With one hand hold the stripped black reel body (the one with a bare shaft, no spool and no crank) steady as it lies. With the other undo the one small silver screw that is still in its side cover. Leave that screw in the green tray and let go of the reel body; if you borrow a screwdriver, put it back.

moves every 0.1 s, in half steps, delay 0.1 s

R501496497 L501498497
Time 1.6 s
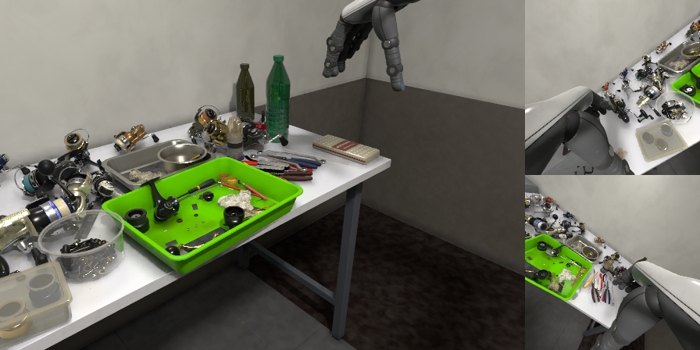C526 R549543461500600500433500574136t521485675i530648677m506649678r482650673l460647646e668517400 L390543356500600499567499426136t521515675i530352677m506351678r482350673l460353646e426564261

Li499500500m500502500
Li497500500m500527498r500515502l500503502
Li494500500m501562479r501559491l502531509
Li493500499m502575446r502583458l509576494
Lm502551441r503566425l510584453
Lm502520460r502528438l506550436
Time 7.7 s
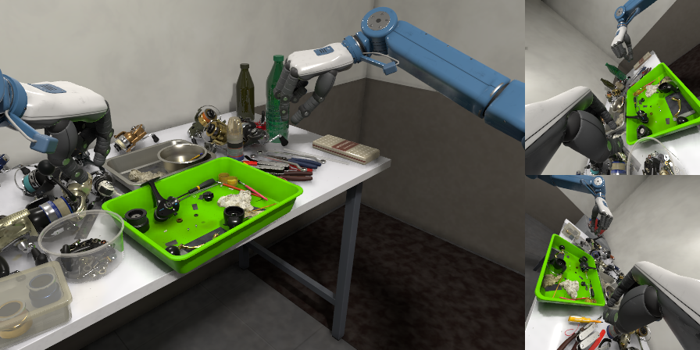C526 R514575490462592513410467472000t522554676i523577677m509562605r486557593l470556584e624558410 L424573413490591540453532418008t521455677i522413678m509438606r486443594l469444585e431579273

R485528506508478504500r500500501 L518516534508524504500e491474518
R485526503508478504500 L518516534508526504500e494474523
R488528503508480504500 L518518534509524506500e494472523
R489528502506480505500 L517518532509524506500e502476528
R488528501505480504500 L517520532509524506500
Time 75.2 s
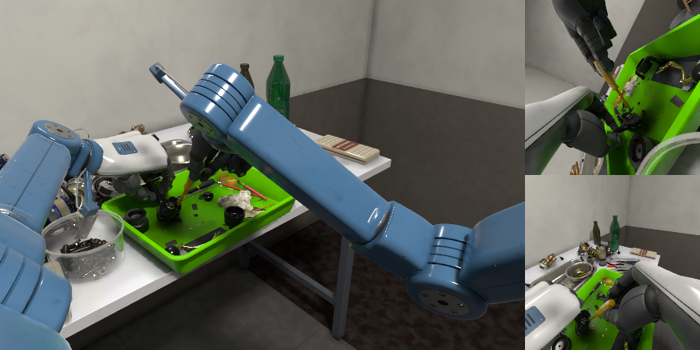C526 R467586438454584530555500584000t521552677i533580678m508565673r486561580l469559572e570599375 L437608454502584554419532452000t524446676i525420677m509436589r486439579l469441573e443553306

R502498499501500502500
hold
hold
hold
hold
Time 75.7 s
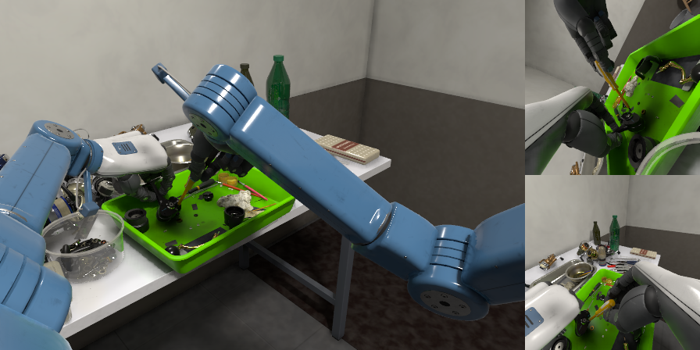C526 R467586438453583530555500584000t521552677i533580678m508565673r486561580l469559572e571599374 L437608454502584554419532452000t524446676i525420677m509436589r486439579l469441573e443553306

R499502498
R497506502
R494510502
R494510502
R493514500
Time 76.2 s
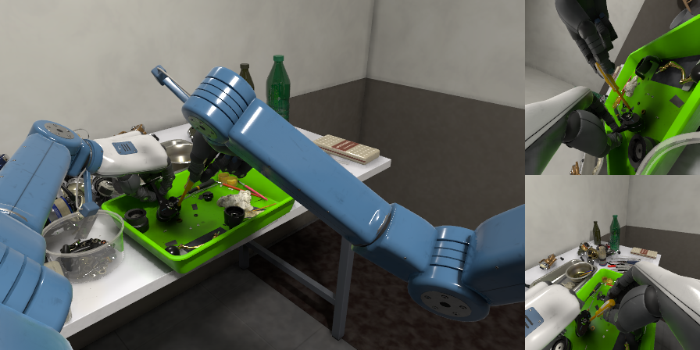C526 R467587438453583530555500584000t521553676i533580678m508565673r486561580l469559572e571600374 L437608454501584554419532452000t524446676i525420678m509436589r486439579l469441573e443553306

hold
R496512501 L504510495
R496510501
hold
hold
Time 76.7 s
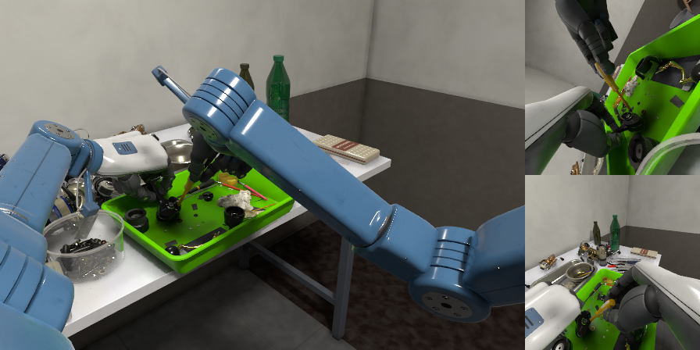C526 R467587438453583530555500584000t521553676i533580678m508565673r486561580l469559572e571600374 L437608454501584554419532452000t524447676i525420677m509436589r486439579l469441573e443553306

hold
hold
R496508501502492496500
R497508499508484494500
R499510498514476493500
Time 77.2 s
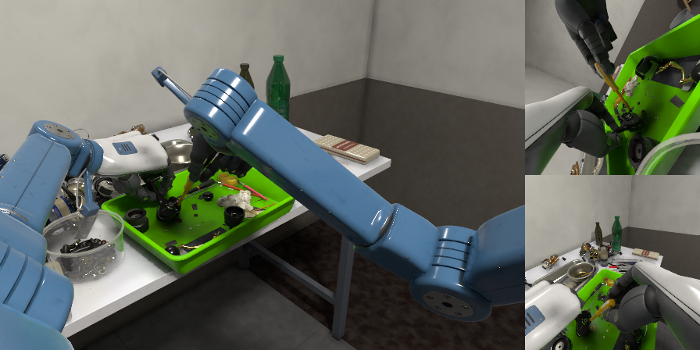C526 R467586438453583530552498586000t521553676i533580678m508565673r486561580l469559572e571600374 L437608454501584554419532452000t524447676i525420677m509436589r486439579l469441573e443553306

R499510498516470492500
R497508499518466490500 L501510494
R497508499518466490500
R497508502516466492500
R494506502515466490500
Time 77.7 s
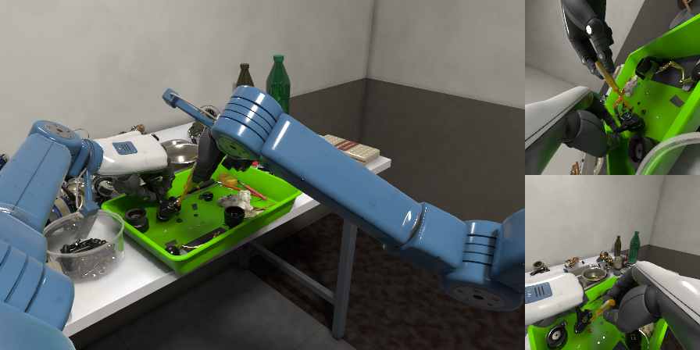C526 R467586439452582530522479595000t521553676i533580678m508565673r486561580l469559572e588599380 L437608454501584554419532452000t524446676i525420677m509436589r486439579l469441573e443553306

R494506502515466490500
R496506501515466490500
R496508501515466490500
R496506501515466490500
R494506502515464490500
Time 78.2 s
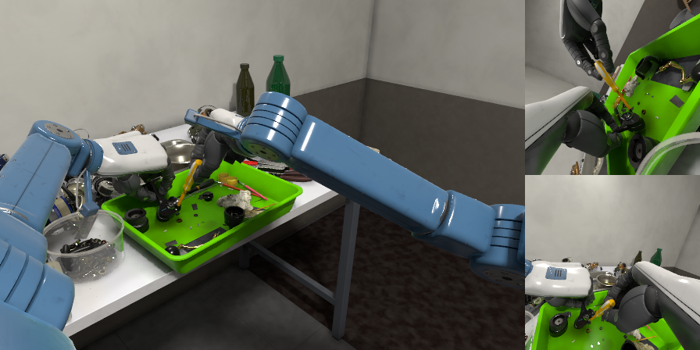C526 R466586439452583527493466594000t521553676i533580678m508565673r486561580l469559572e599596385 L437608454501584554419532452000t524447676i525420677m509436589r486439579l469441573e443553306

R497508502514464493500
R498508501514464493500
R497508502513464491500
R494506502513466491500
R494506502513466491500
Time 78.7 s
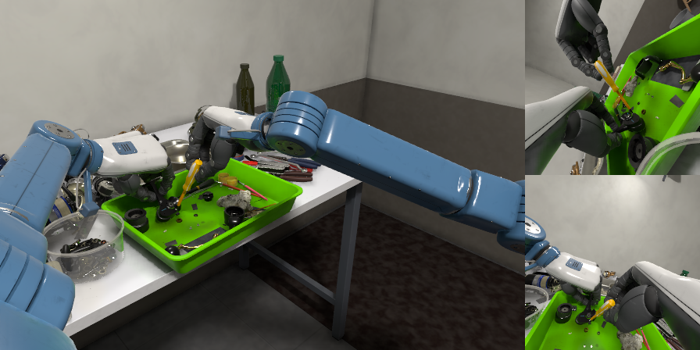C526 R466586440452584523461456581000t521553676i533580678m508565673r486561580l469559572e612588393 L437608454501584554419532452000t524447676i525420677m509436589r486439579l469441573e443553306

R495508503513464491500
R498508504514464493500
R499508503513464494500
R498508501513466494500
R496508501514466493500
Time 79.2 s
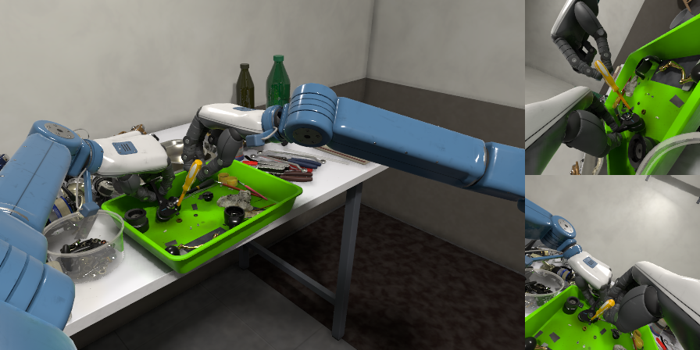C526 R465585441452585520435450557000t521553676i533580678m508565673r486561580l469559572e622576400 L437608454501584554419532452000t524447676i525420677m509436589r486439579l469441573e443553306

R496508501514464493500
R495506503513466491500
R497508502512468492500
R498508501511470495500
R499508503511470495500
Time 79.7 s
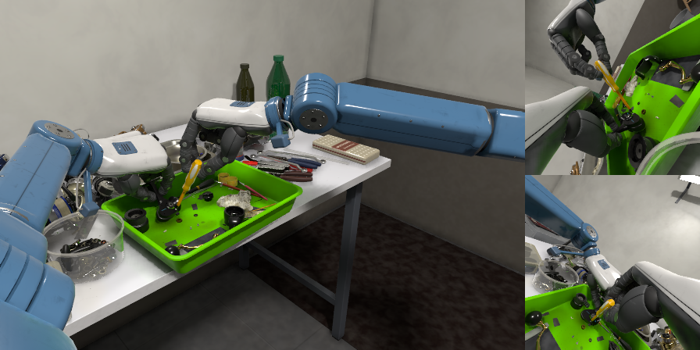C526 R465585441453587517418450528000t521553676i533580678m508565673r486561580l469559572e627560408 L437608454501584554419532452000t524447676i525420677m509436589r486439579l469441573e443553306

R496508501510472493500
R496508501510476493500
R497508499508476494500
R497506499508478494500
R496508501508478494500
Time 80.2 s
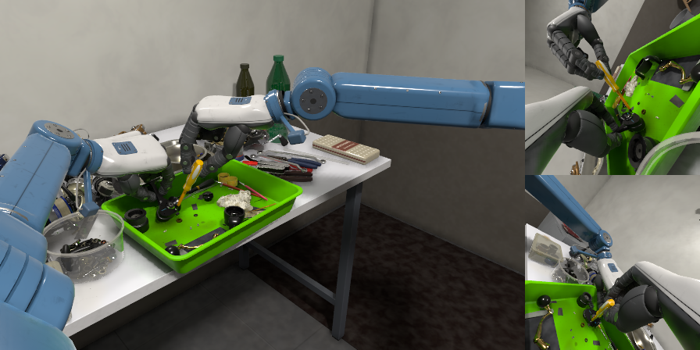C526 R465585441453587515412453502000t521553676i533580678m508565673r486561580l469559572e627547413 L437608454501584554419532452000t524447676i525420677m509436589r486439579l469441573e443553306

R494508499510478493500
R496508498510478493500
R497508499508478494500
R497508499508478494500
R495508496510478493500
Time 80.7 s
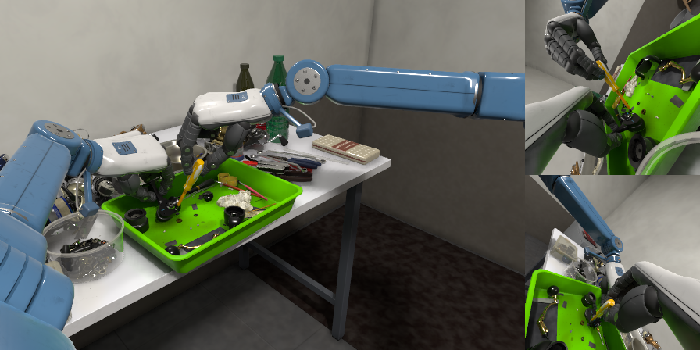C526 R464585441455588513412458478000t521553676i533580678m508565673r486561580l469559572e623544415 L437608454501584554419532452000t524447676i525420677m509436589r486439579l469441573e443553306

R493508497510478493500
R496508501508478494500
R496508501507478493500
R493508497509478492500
R493508497510478493500
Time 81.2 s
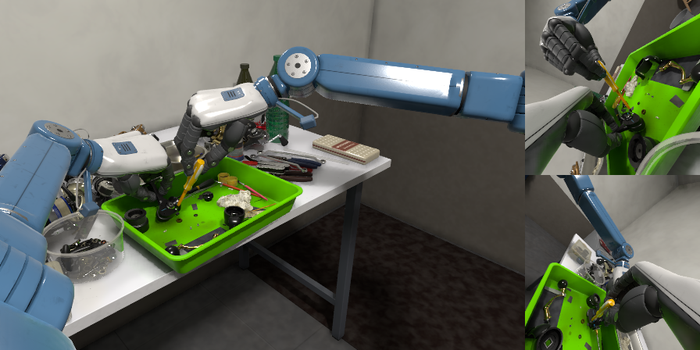C526 R464584441457589512416466457000t521553676i533580678m508565673r486561580l469559572e617546416 L437608454501584554419532452000t524447676i525420677m509436589r486439579l469441573e443553306

R495508496510478493500
R496508498510476493500
R495508496512476492500
R493508497512474492500
R495508496513472491500
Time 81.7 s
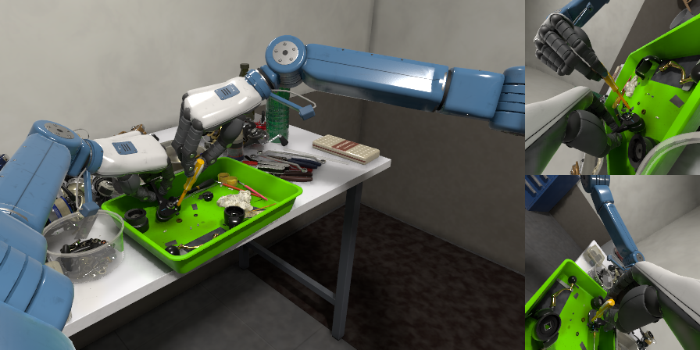C526 R464584441459590512427475437000t521553676i533580678m508565673r486561580l469559572e609545417 L437608454501584554419532452000t524447676i525420677m509436589r486439579l469441573e443553306

R498508497514470493500
R496508498514468493500
R495508496516468492500
R496508493516468492500
R497510495516466492500
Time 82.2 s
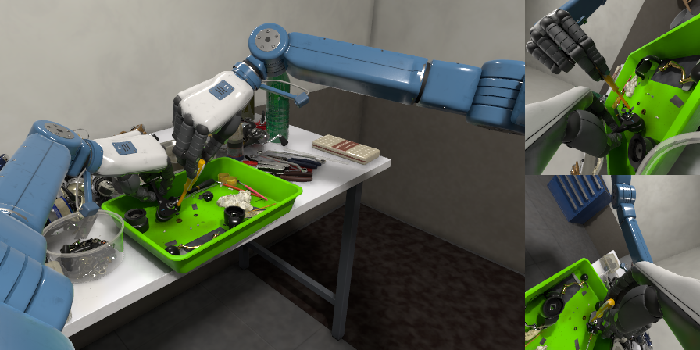C526 R463584440460591513447489416000t521553676i533580678m508565673r486561580l469559572e599543417 L437608454501584554419532452000t524447676i525420677m509436589r486439579l469441573e443553306

R499510496516466492500
R497508495516470492500
R495508496513474491500
R496506498507484493500
R495506496504494495500
